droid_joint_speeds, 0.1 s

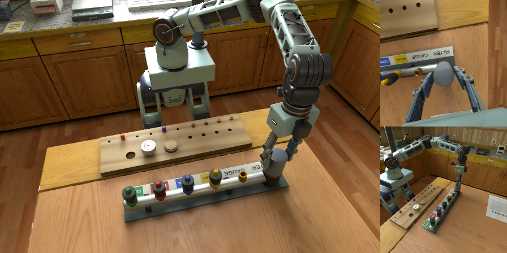R joints -54 65 -77 73 62 86 160, 597 188 122, 0 0 -100, -10 99 0, 62. Torso joints 352. Base. Camera 976 -139 694, -69 15 -71, 23 97 -2

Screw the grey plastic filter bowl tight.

[0.01, -0.03, 0.04, 0.00, -0.03, -0.02, -0.21, 0.55, 0.000, 0.000, 0.000, 0.00]
